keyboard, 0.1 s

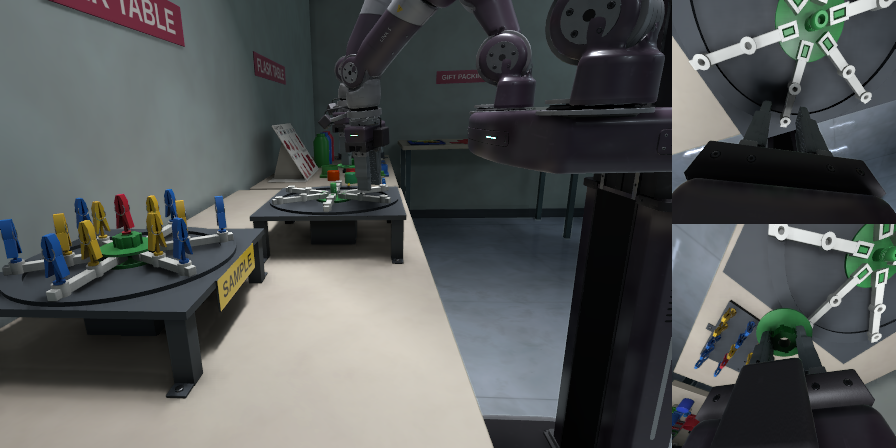R 40 121 1076, 0 100 2, -71 1 -71, 34. L 68 145 854, 7 99 8, 53 -11 84, 36. Base. Camera 291, -1 27 96, 100 3 0

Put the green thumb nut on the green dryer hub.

R> a7 r1 s23 q4 x34 L> a8 r5 s18 q2
